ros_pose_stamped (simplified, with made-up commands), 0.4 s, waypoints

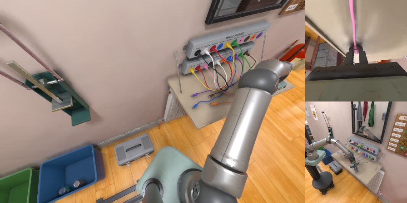R 802 -145 896, 44 -37 -82, 65 76 0, 13. Camera -13 190 1476, 42 31 -85, 59 -81 0
pose: {position: {x: 0.8018, y: -0.1448, z: 0.8956}, orientation: {x: 0.329, y: 0.895, z: -0.102, w: 0.283}}
gripper: {position: 0.0131}

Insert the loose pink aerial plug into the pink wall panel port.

pose: {position: {x: 0.8027, y: -0.1430, z: 0.9016}, orientation: {x: 0.320, y: 0.899, z: -0.104, w: 0.281}}
gripper: {position: 0.0004}
